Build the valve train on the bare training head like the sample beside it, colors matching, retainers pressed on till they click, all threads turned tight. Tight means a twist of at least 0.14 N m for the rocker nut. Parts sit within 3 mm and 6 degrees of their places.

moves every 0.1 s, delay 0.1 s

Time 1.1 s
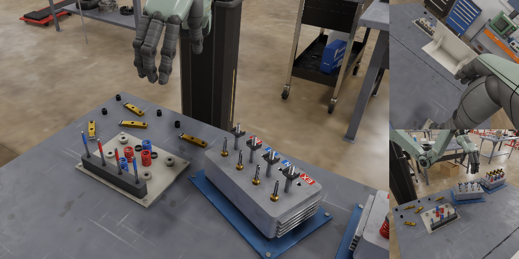C538 R492580400500600500450500413115t519487648i527625649m505626650r484626645e498589482

hold
Rm500498500
Ri497500500m500477498r500488501
Ri495500500m501448482r500451492
Ri493500499m502435455r502430465
Rm502452449r503439437
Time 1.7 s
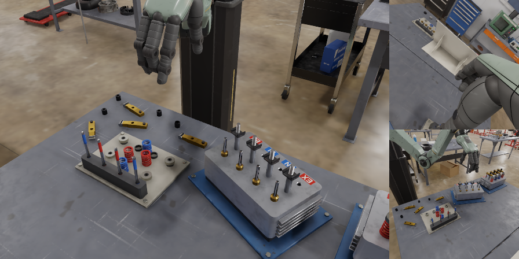C538 R492580400500600500450500413099t519487648i524624649m506587641r483593644e498589482

Rm502479463r504471444
Rm501495485
Rm501498492r500500491
Ri499500500m500500494
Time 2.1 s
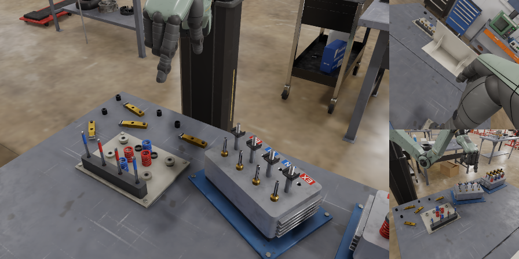C538 R492580400500600500450500413081t520487647i520621650m508553595r487549581e498589482

R498501501t500503501i500497500
R496502501500499500500t500507501i500494500
R493506502500499501500t500510501i500491500
R490510503500498501500t500511501i500491500
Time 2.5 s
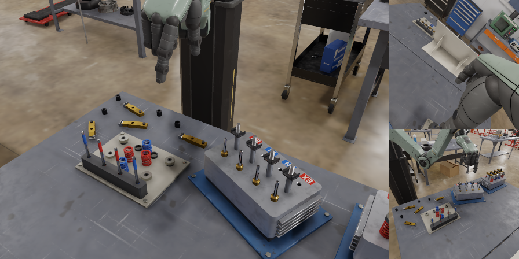C538 R491580401500600500451500413073t520492649i520615650m508553589r487548580e497590483

R488513504500498501500t500510500i500490500
R485516505500498501500t500511500i500489500
R483520505500497502500t500510500i500489500
R482521505500497502500t500510500i500489500
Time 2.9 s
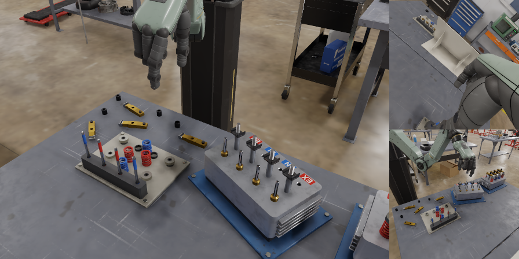C538 R485587403498600500454499411053t520505649i520602650m508553589r487548580e494594486

R482522506500497502500t500510500i500489500
R482523506500496502500t500509500i500489500
R481523506500497502500t500509500i500489500
R482522506500497502500t500510500i501489500
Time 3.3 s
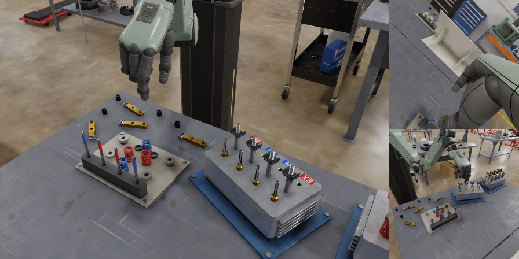C538 R477597405495600500459498409035t520517649i520589650m508553589r487548580e489601493

R482522506500497502500t500510500
R482523506500497502500t500510500i501494500
R482523505500497502500t500511500i500496500
R482522505500497502500t500505499i500492499r500500499
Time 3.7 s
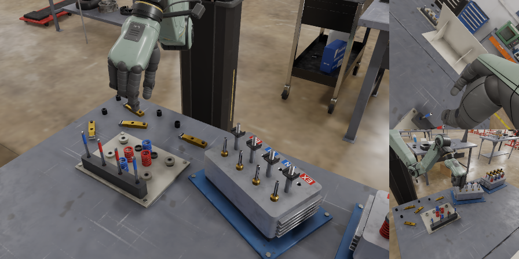C538 R469607408492600500464497407019t520528649i521579650m508553589r487548580e485607501

R482522506500497501500t501521494i503477493m500500497r500500497
R482522506500496502500t500502500i499500500m500500501r500500499
R482523506500496502500t500504500i500499500m500499500
R482523506500497502500t499493502i498513503m500500502r500500502
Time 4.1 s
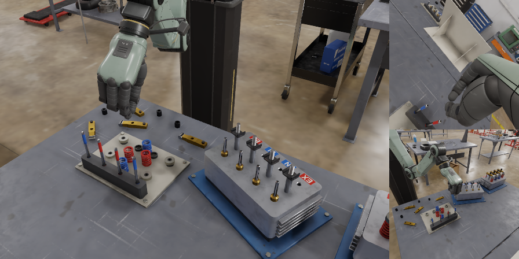C538 R461617410489599500469496405000t520541647i522568648m508553589r487548578e482611508

R483523506500497502500i499506501r500500501
R484524506500497502500t500497501
R486524505499498501500
R488524504499498501500
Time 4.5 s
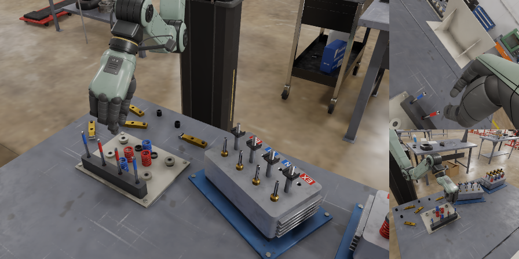C538 R453628413486599499473496404010t519536649i521576650m508553590r487548580e480615515

R491522503
R495519501
R498515501
R499511501
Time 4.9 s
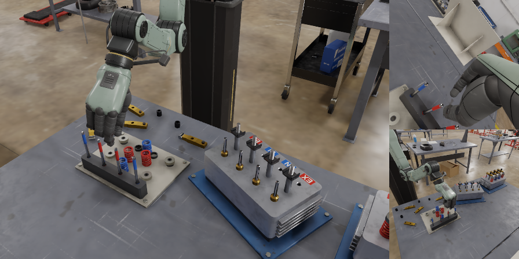C538 R450637414486599499475495403010t519536649i521576650m508553590r487548580e479618520

R499505500
hold
R500500500
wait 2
R501503500500499501500
